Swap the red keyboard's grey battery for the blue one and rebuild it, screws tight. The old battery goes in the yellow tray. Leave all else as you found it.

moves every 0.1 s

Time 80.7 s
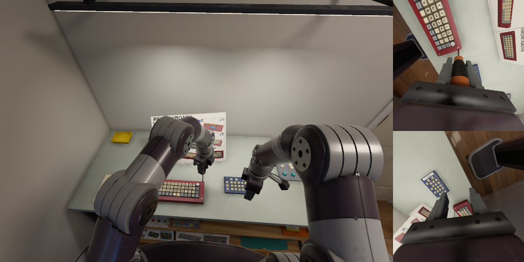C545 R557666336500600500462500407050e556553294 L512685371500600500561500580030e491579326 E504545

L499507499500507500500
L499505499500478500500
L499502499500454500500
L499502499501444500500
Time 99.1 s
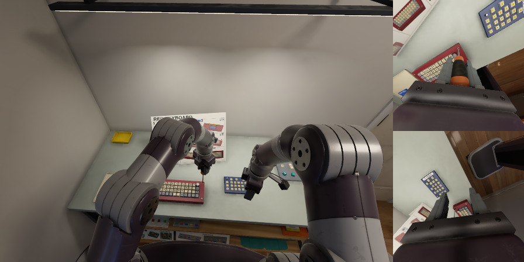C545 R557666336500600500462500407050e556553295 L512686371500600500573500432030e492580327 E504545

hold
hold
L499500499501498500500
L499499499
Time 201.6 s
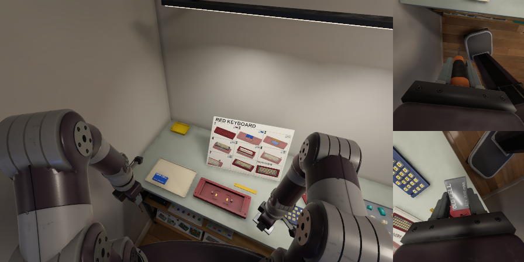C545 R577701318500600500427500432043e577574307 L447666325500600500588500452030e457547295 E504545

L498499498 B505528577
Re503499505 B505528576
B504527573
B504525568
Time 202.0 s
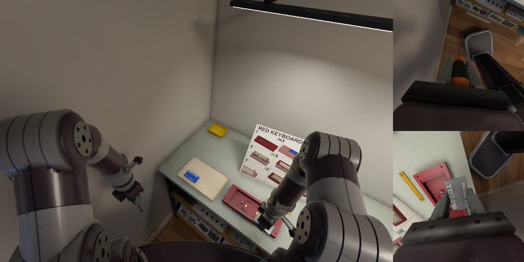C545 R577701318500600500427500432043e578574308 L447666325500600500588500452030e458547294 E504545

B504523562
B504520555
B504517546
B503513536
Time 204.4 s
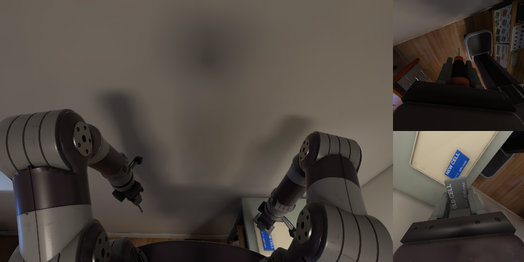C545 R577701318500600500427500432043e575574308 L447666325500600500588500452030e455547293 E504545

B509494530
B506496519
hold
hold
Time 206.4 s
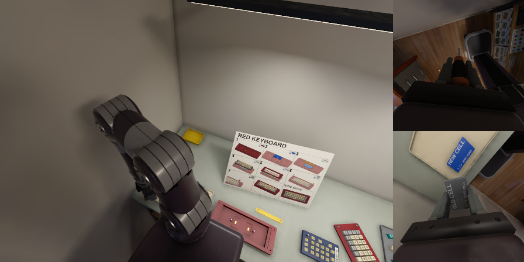C549 R452700329500600500539500408043e459573325 L401665210500600500575500566030e433546207 E434550

hold
hold
hold
hold
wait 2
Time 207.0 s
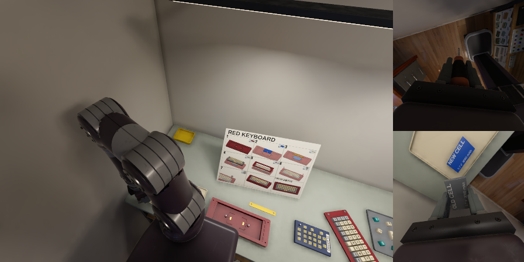C550 R448700327500600500543500410043e455573322 L402665205500600500572500569030e434545203 E431550

R505500509500502500500
R509501520500505500500
R514501532500508500500
R517501543501510500500
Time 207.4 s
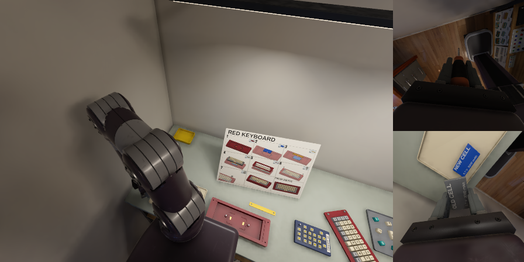C549 R452700335500600500537500407043e458574330 L402665205500600500572500569030e434545204 E431550

R519502550501512500500e521504535 Le501500500
R520502554501512500500
R520502555502512500500
R521502555502513500500
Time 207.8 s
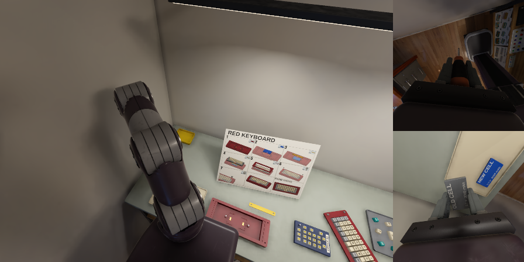C550 R460703357500600501520501402043e467577345 L402666205500600500572500569030e434546203 E431550

R522502554501513500500
R522502554501513501500
R522502554502513500500
R522503554502512500500
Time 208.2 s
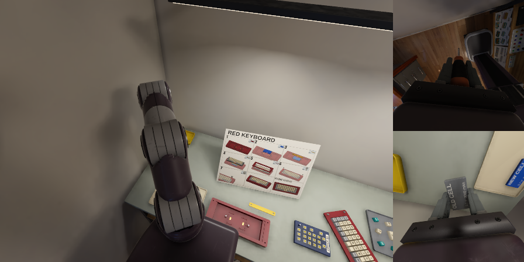C550 R469704381499600502500502400043e477583355 L402665205500600500572500569030e434546203 E431550

R522503554502512500500
R522503554502513500500
R522502553502513500500
R521502553502513500500
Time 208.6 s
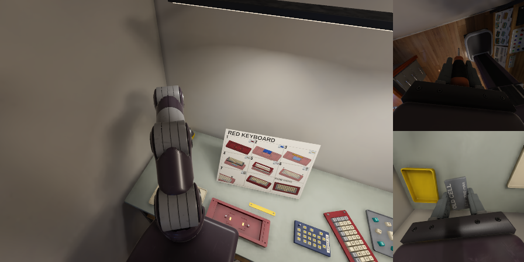C550 R478706405499600503482503402043e485593363 L402665205500600500572500569030e434546203 E431550

R521503552502512500500
R520504550502512500500e513537515 Le501500500
R516507540502510500500
R512510528502507500500
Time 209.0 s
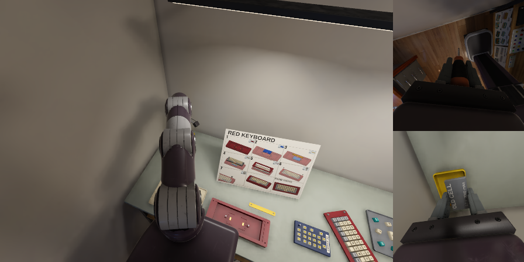C550 R486709426499600504465504406043e490609368 L402665205500600500572500569030e434546203 E431550

R506507514
R502503503
hold
R500500499
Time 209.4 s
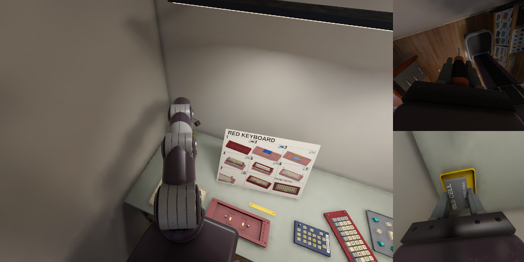C550 R487711430500600505463505407043e491616369 L402665205500600500572500569030e434546203 E431550

hold
hold
hold
hold
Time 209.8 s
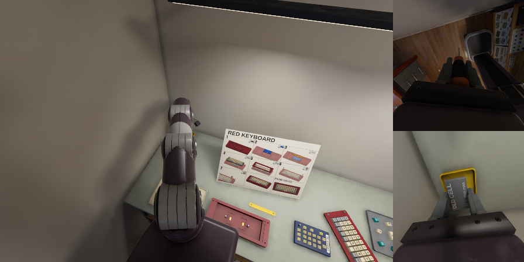C550 R487711430500600505463505407043e491617369 L402665205500600500572500569030e434546203 E431550

hold
hold
R501498498
R501498497
R500498497
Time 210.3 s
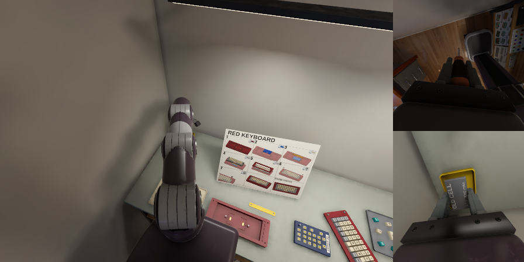C550 R487711430500600506463505407043e491616369 L402665205500600500572500569030e434546203 E431550

hold
hold
hold
R495507501502500501500
R491517502504499501500
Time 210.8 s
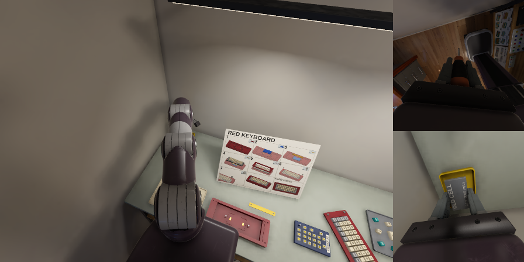C550 R486713430499600506463506407043e491617369 L402665205500600500572500569030e434546203 E431550

R493521501504499500500
R497519500
R499515500
R500511499
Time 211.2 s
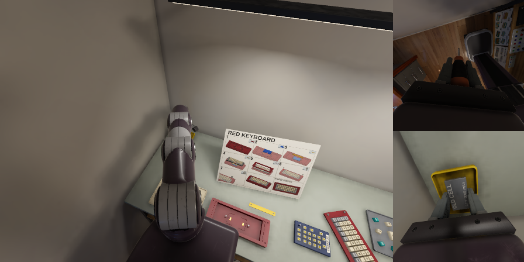C550 R484722430499600509463508407043e490626367 L402665205500600500572500569030e434546203 E431550

R500506499
hold
hold
R501501499
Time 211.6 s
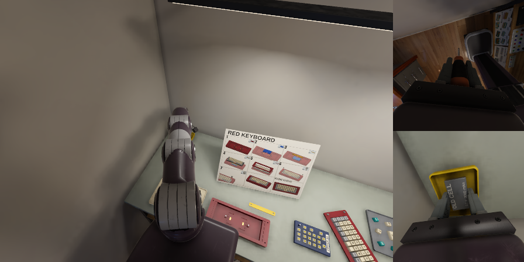C550 R484723431499600510464509407043e490628367 L402665205500600500572500569030e434546203 E431550

hold
hold
R500500499501500501500
R500499499
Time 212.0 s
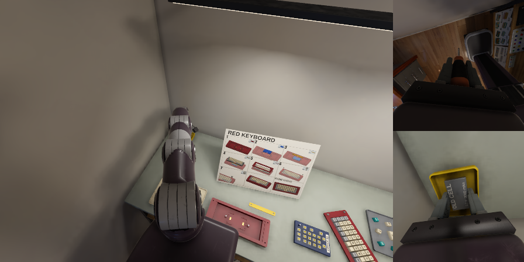C550 R484723431499600510463509407043e490628367 L402665205500600500572500569030e434546203 E431550

hold
R501499499500500500510
R500499499500500500508
hold
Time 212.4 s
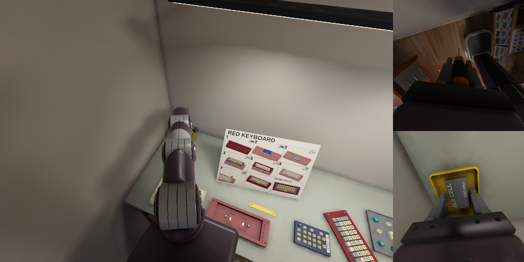C550 R484723431499600510463509407051e490628367 L402665205500600500572500569030e434546203 E431550

hold
hold
R501499498
hold
hold
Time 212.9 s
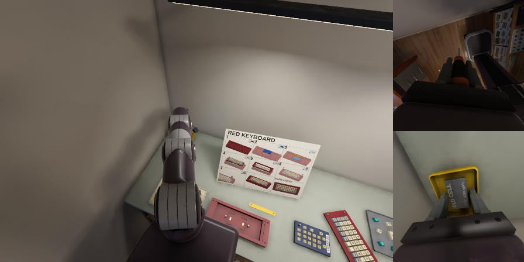C550 R484723431499600510463509407051e490628367 L402665205500600500572500569030e434546203 E431550

hold
R500491499
R500484499
R500479499
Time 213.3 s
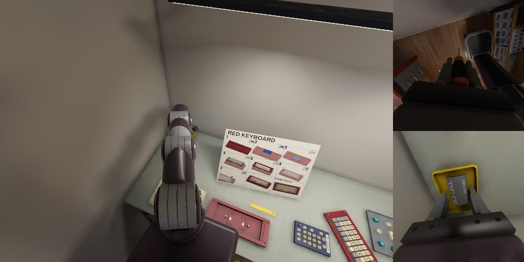C550 R484719431499599510463509407051e490624368 L402665205500600500572500569030e434546203 E431550

R500477497500500500509
R499473489
R497471477499500500500
R495480460
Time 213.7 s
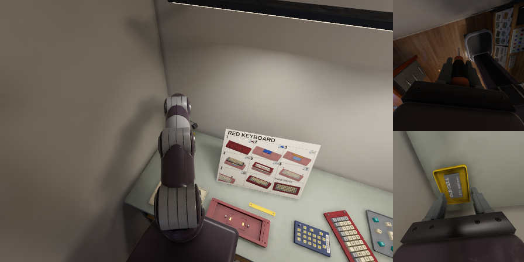C550 R483708424499599510463509407060e489607368 L402665205500600500572500569030e434546203 E431550

R492491446498500500500
R491497440497500500500
R491498439
R491499440497500500500
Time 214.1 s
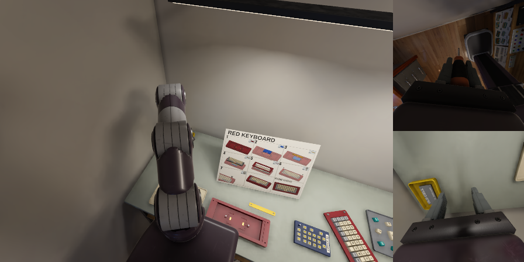C550 R479707399499600508463507407060e486590363 L402665205500600500572500569030e434546203 E431550

R491499440
R491498440497500500500
R491498441
R492499449498500500500
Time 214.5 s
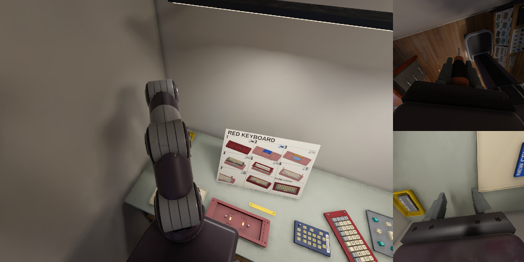C550 R476707374499600505463505407060e481582356 L402665205500600500572500569030e434546203 E431550

R494499459498500500500
R495499463
R494499457498500499500
R492499448
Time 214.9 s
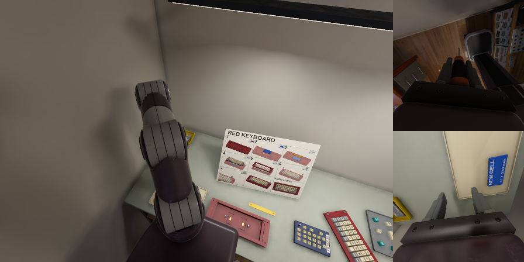C550 R473707355500600503463503407060e475580352 L402665205500600500572500569030e434546203 E431550

R491498443498500500500
R492498442497500501500
R493502451
R495507463
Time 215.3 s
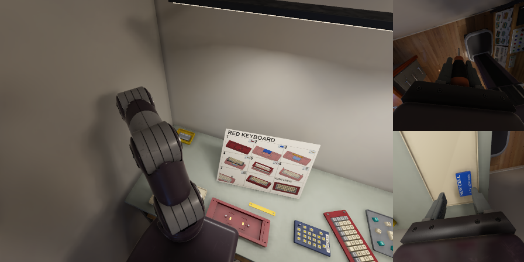C549 R470708333500600501463501407060e465581345 L402666205500600500572500569030e434546204 E431550

R497508479499500500500
R499506492
R500503498
hold
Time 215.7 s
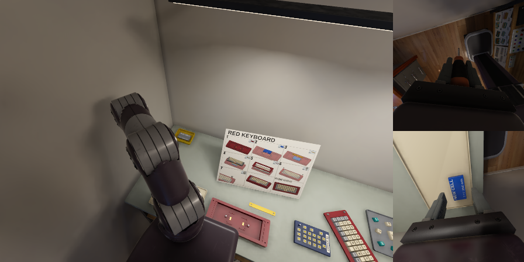C550 R469710329500600500463500407060e461585343 L402665205500600500572500569030e434546203 E431550

R501500500
hold
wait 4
R501500500
hold
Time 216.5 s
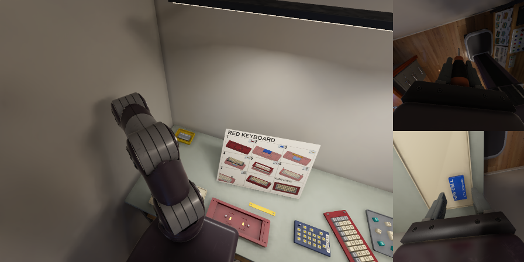C550 R469710330500600500463500407060e461585343 L402665205500600500572500569030e434546203 E431550

hold
R499509501
R497519502
R497522502499500500500
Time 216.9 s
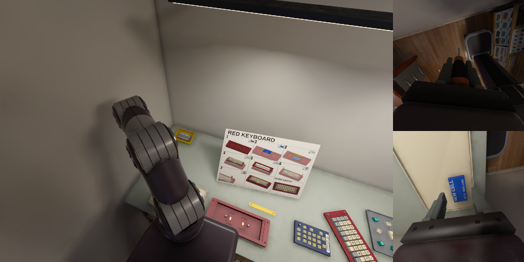C549 R469715330500600500463500407060e460590344 L402665205500600500572500569030e434546203 E431550

R497521502
R499518501
R500514500
R500508500
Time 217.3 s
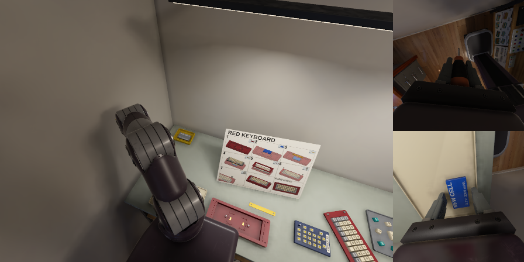C550 R468723331500600499463499407060e459598346 L402665205500600500572500569030e434546203 E431550

R500503499
R501500499
hold
hold
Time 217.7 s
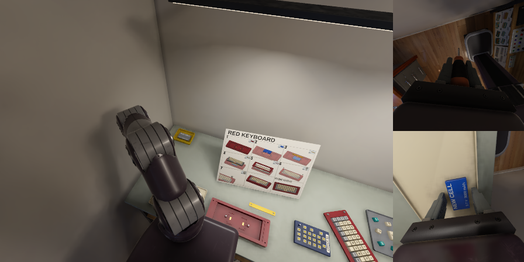C550 R468724331500600499463499407060e458600346 L402665205500600500572500569030e434546203 E431550

R501499500500500500460
R500499500500500500460
R500499499500500501460
R501500499500500500490
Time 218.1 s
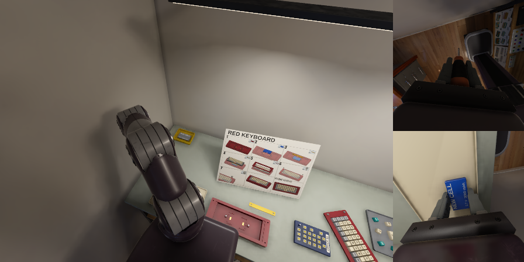C550 R468724331500600499463499407043e459599346 L402665205500600500572500569030e434546203 E431550

R501499499501500500490
R500499500501500500490
hold
hold
R501499499
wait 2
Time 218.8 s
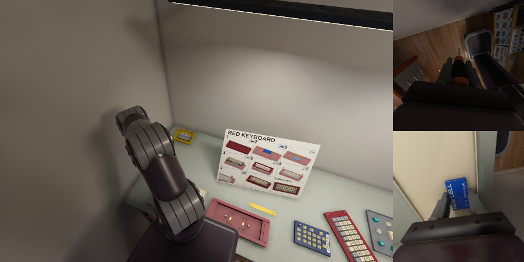C550 R468724331500600500463500407043e458599346 L402665205500600500572500569030e434546203 E431550

hold
R501492500
R501483499
R500472499
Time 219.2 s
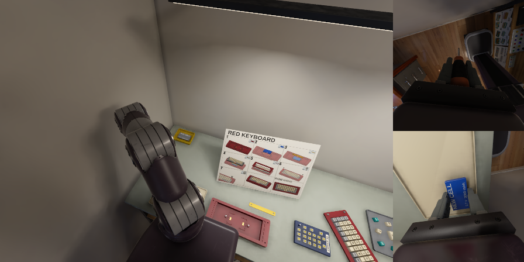C550 R468719331500600500463500407043e459596345 L402665205500600500572500569030e434546203 E431550

R498463498
R492458493499498500500
R484456487499496500500
R476457483500494500500
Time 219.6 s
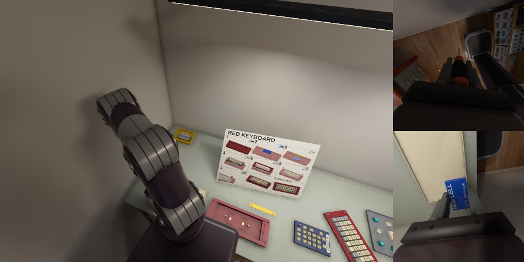C550 R462700327500600500467500406043e457577336 L402665205500600500572500569030e434546203 E431550

R471459480500493500500
R468461477499492500500
R468464474499492500500
R468476468499491500500
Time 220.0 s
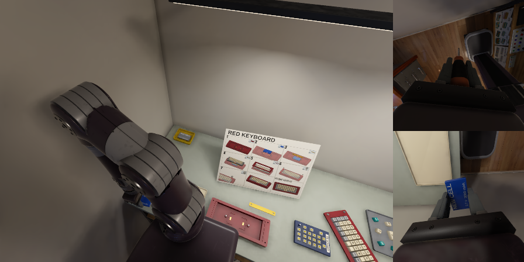C549 R448684316500600500478500402043e454559316 L402666205500600500572500569030e434546204 E431550

R470492462500489501500
R475510460500489501500
R481525460500490500500
R486532463500491500500
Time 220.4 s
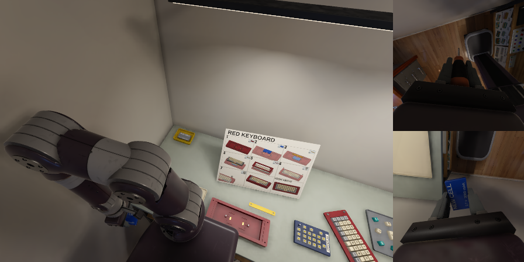C549 R438690298500600501493501400043e443562299 L402665205500600500572500569030e434546204 E431550

R490532468499492501500
R493524476499494501500
R497516484499496501500
R500508492
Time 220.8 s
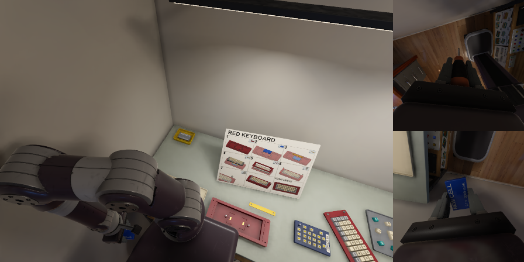C549 R435700289500600500501500400043e435572290 L402666205500600500572500569030e435546204 E431550

hold
hold
hold
hold
B498501494
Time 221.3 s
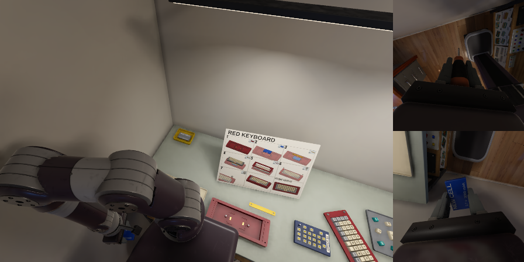C549 R435700288499600500501500400043e435573289 L402666205500600500572500569030e435546204 E431550

B495504484
B492507472
B489509462
B486511452
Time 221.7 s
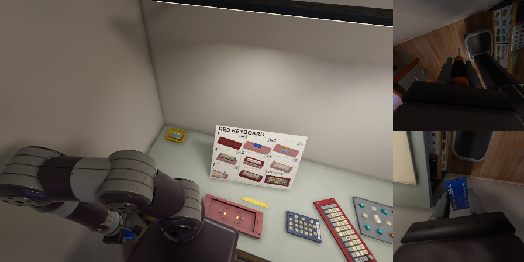C550 R435700288499600500501500400043e435573289 L403666205500600500572500569030e435546203 E431550

B483514444
B481516437
B480517430
B479518426
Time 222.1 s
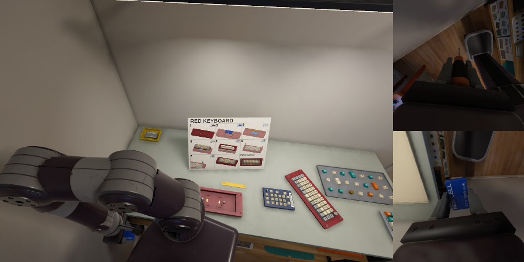C549 R435700288499600500501500400043e435573289 L402665205500600500572500569030e435546203 E431550

B479519424
B478519423
B478518424
B479518427
